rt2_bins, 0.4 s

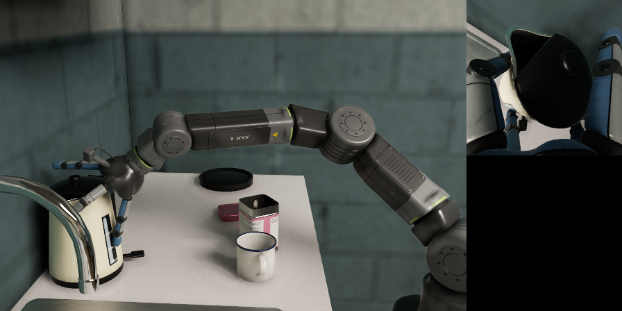R 758 233 156, 72 27 -64, 26 -96 -11, 118, tips 0 -66 147, 105 0 137, 0 68 147, -101 0 140. Camera 65 935 555, 42 -86 -29, -90 -44 0

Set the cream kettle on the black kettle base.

0 127 127 133 128 128 128 79 128 128 128 124 128 130 128 128 128 129 128 129
